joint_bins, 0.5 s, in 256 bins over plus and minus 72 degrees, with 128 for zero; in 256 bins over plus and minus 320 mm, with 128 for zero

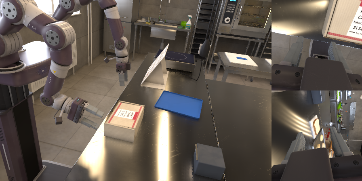R joints 0 37 66 97 -1 -93 -90, 451 -187 174, 95 1 -32, 32 0 95, 60. L joints 0 35 18 106 0 14 0, 461 191 193, 13 0 -99, 0 -100 0, 60. Torso joints 893. Base. Camera 710 -854 691, -15 88 -46, 97 21 9

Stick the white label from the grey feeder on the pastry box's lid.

done
